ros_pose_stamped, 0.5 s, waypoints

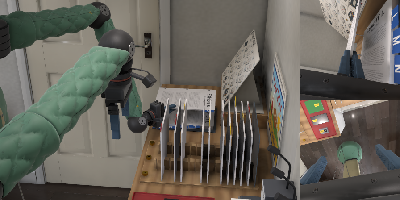R 625 -146 488, 0 0 -100, 0 -100 0, 110. L 674 672 101, 65 76 0, 0 -1 -100, 4. Base. Camera 869 -1155 1081, -14 88 -46, 99 15 -2
right_pose: {position: {x: 0.6252, y: -0.1456, z: 0.4878}, orientation: {x: 1.000, y: 0.000, z: -0.001, w: 0.001}}
right_gripper: {position: 0.1100}
left_pose: {position: {x: 0.6740, y: 0.6719, z: 0.1013}, orientation: {x: -0.665, y: 0.243, z: -0.245, w: 0.662}}
left_gripper: {position: 0.0045}
base: {forward: 0.0000, left: 0.0000, turn_left: 0.000}

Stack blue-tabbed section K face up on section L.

right_pose: {position: {x: 0.6250, y: -0.1455, z: 0.4881}, orientation: {x: 1.000, y: 0.000, z: -0.001, w: 0.001}}
left_pose: {position: {x: 0.6756, y: 0.6737, z: 0.0594}, orientation: {x: -0.708, y: 0.226, z: -0.264, w: 0.615}}
left_gripper: {position: 0.0005}
